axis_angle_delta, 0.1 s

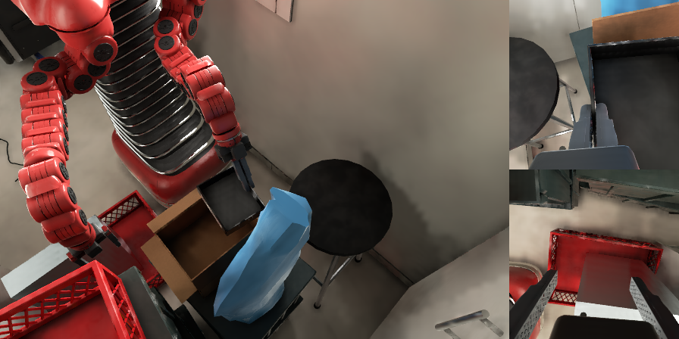R 522 -516 723, -1 1 -100, -1 -100 -1, 80. L 697 -129 846, 57 -12 -82, -20 -98 1, 3. Camera 1030 -434 1729, -35 35 -87, 71 71 0

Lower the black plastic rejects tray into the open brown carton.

right position: 0.0 0.0 0.0
left position: -0.7 -5.8 -0.9; rotation: 0.01 -0.23 0.97 6.7; gripper: 0.0
